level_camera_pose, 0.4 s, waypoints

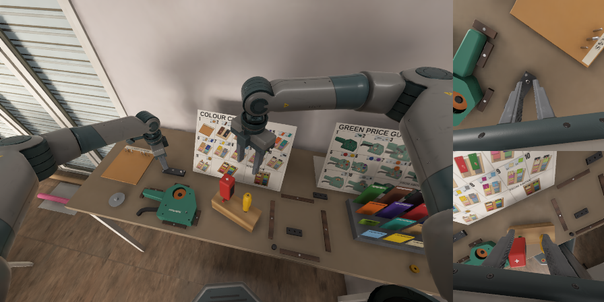R 72 503 377, 0 100 0, 67 0 -74, 58. L -292 713 532, 0 100 0, -45 0 89, 20. Base. Camera 763, 0 76 65, 100 0 0
R518626344500600500567500426058 L427678383500600500455500589020 B500500500

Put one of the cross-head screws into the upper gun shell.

L426682382500600500455500589021
